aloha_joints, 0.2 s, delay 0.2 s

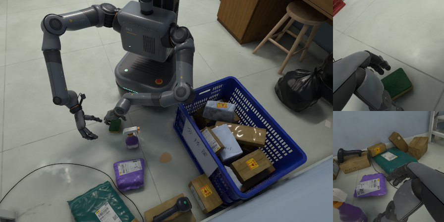R joints 97 48 -131 81 -135 -24 -61, 584 -64 222, -23 68 -69, 96 27 -5, 84, tips 17 -4 124, 28 97 125, 6 97 125, -17 98 121. L joints 59 37 -93 103 58 -39 17, 428 -52 95, -15 12 -98, -31 94 16, 84, tips 16 4 124, 28 -96 125, 6 -98 124, -17 -98 121. Torso joints 9. Camera 930 438 1186, -53 -17 -83, -38 93 5
[1.032, 0.646, -1.616, 1.801, 1.009, -0.679, 0.304, 0.88, 0.016, 0.004, 0.124, 0.028, -0.096, 0.125, 0.006, -0.098, 0.124, -0.017, -0.098, 0.121, 1.697, 0.841, -2.280, 1.419, -2.349, -0.416, -1.057, 0.88, 0.017, -0.004, 0.124, 0.028, 0.097, 0.125, 0.006, 0.097, 0.125, -0.017, 0.098, 0.121, 0.009]

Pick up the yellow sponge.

[1.026, 0.633, -1.618, 1.784, 1.003, -0.675, 0.303, 0.87, 0.017, 0.004, 0.124, 0.028, -0.096, 0.125, 0.006, -0.097, 0.124, -0.017, -0.097, 0.121, 1.711, 0.835, -2.294, 1.420, -2.355, -0.420, -1.037, 0.88, 0.017, -0.004, 0.124, 0.029, 0.097, 0.125, 0.006, 0.098, 0.125, -0.017, 0.098, 0.121, 0.009]
